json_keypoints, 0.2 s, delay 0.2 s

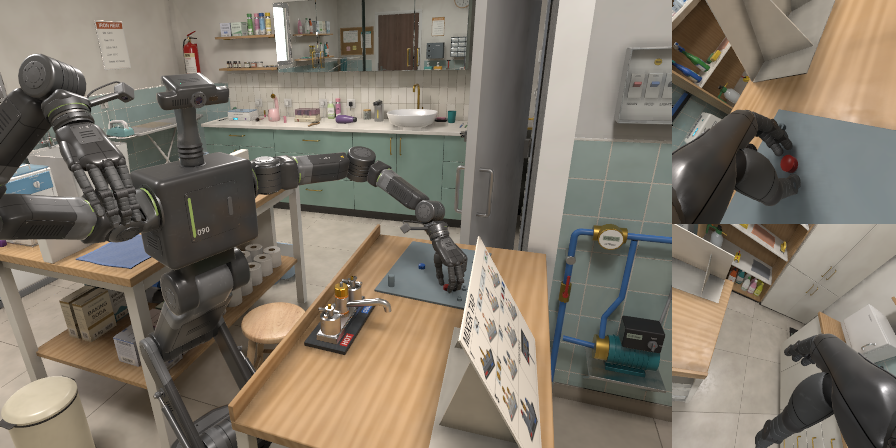R 368 -341 465, 0 0 -100, 100 0 0, 96, tips 15 -12 123, 21 106 124, 4 106 125, -13 107 122, -28 104 102. L 515 467 24, 5 -2 -100, -93 36 -5, 32, tips 15 -24 124, 24 -71 125, 6 -71 125, -10 -40 66, -21 -39 60. Base. Camera 1116 -592 703, -65 66 -37, 72 69 -4
{"right": {"points": [368.2, -341.4, 584.7, 310.0, -341.4, 464.8, 426.0, -341.3, 464.6], "thumb": [15.0, -12.0, 123.1], "index": [21.1, 105.6, 124.2], "middle": [4.0, 106.3, 125.3], "ring": [-12.5, 106.7, 121.6], "little": [-28.1, 104.4, 102.2]}, "left": {"points": [509.3, 468.4, 143.8, 490.7, 476.1, 22.7, 539.5, 457.0, 25.3], "thumb": [14.8, -23.6, 124.3], "index": [23.6, -71.2, 125.2], "middle": [5.9, -70.9, 125.1], "ring": [-9.9, -40.4, 66.1], "little": [-21.3, -39.5, 59.7]}, "base": [0.0, 0.0, 0.000]}

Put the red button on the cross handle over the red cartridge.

{"right": {"points": [367.5, -341.3, 585.0, 309.4, -341.3, 465.1, 425.4, -341.2, 464.9]}, "left": {"points": [509.0, 468.5, 143.1, 496.9, 473.6, 22.3, 532.9, 459.5, 24.3], "thumb": [14.8, -30.4, 124.6], "index": [23.6, -63.9, 125.2], "middle": [5.9, -61.8, 125.1], "ring": [-10.0, -40.6, 65.9], "little": [-21.1, -39.5, 59.8]}}
